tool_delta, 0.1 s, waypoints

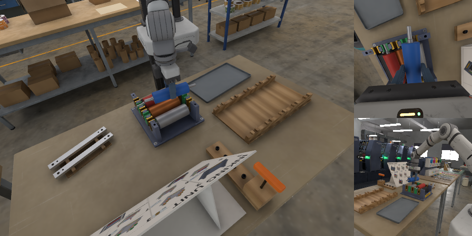R -61 401 506, 0 100 1, 36 1 -93, 41. Base. Camera 552, -7 73 68, 100 9 0

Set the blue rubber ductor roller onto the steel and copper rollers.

R480495522500500486490
